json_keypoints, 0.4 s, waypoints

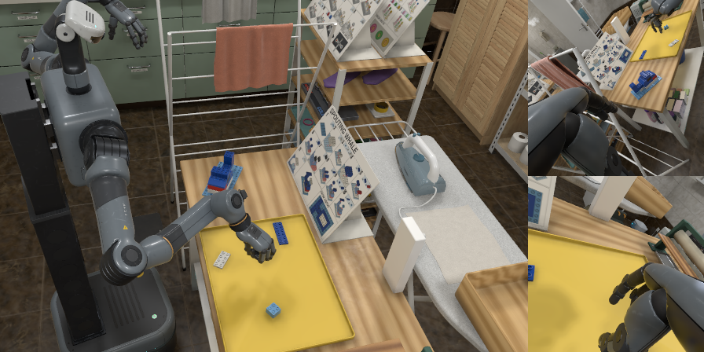R 422 -438 891, 0 2 -100, 60 -80 -1, 25, tips 16 17 124, 26 75 125, 6 43 74, -13 40 67. L 280 410 1204, 0 0 -100, -66 75 0, 96, tips 17 13 122, 29 -106 123, 6 -107 125, -18 -107 121. Base. Camera -72 -1281 2129, 37 63 -68, 89 -44 7
{"right": {"points": [422.1, -440.1, 1010.8, 408.6, -420.1, 891.1, 436.0, -456.2, 890.6], "thumb": [16.5, 17.3, 123.6], "index": [26.1, 74.7, 124.8], "middle": [5.6, 43.4, 74.4], "ring": [-13.1, 40.1, 66.7]}, "left": {"points": [279.1, 410.5, 1324.2, 241.4, 453.9, 1204.0, 318.1, 366.9, 1204.5], "thumb": [16.9, 12.7, 121.9], "index": [29.1, -106.0, 123.5], "middle": [5.6, -106.9, 124.6], "ring": [-18.0, -107.0, 121.0]}, "base": [0.0, 0.0, 0.000]}

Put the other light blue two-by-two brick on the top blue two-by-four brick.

{"right": {"points": [400.6, -572.1, 991.9, 396.8, -549.6, 872.0, 404.2, -594.0, 871.8], "thumb": [16.9, 17.1, 123.6], "index": [25.8, 74.8, 124.8], "middle": [5.6, 43.6, 74.1], "ring": [-13.3, 40.1, 65.9]}, "left": {"points": [278.9, 410.3, 1324.2, 241.1, 453.8, 1204.0, 317.8, 366.7, 1204.4]}}
